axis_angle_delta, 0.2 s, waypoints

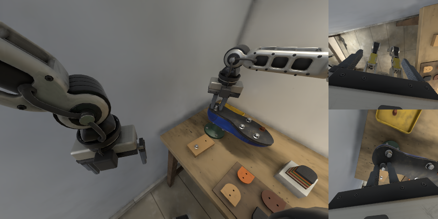R 448 -324 163, 0 0 -100, -52 -86 0, 24. L 271 68 182, 0 0 -100, 0 -100 0, 110. Base. Camera 122 -17 491, 72 -15 -67, -21 -98 0

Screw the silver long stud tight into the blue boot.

right position: 0.0 0.0 0.0; rotation: 0.00 0.00 1.00 36.7; gripper: 0.0
left position: 0.0 0.0 0.0
base: 0.0 0.0 0.0
